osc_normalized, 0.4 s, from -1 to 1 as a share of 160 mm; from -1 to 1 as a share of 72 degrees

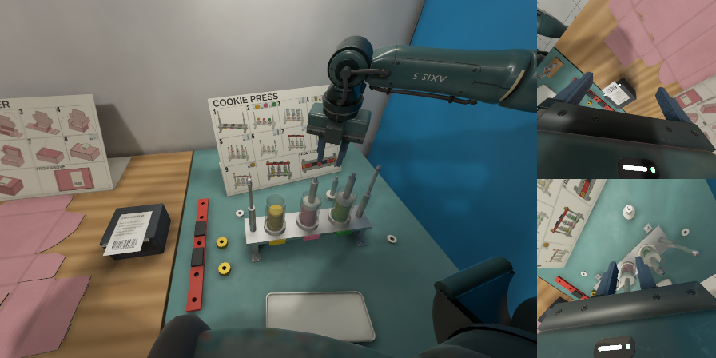R 451 -295 215, 11 -10 -99, -66 -75 0, 32. L 431 340 296, 0 0 -100, 88 48 0, 110. Base. Head -19 41. Camera 109 -27 512, 71 -24 -66, -33 -95 0

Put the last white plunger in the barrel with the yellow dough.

[0.257, -0.367, -0.301, 0.057, 0.060, 0.000, 0.42, 0.000, 0.000, 0.000, 0.000, 0.000, 0.000, -1.00, 0.000, 0.000, 0.000, 0.000, 0.000]
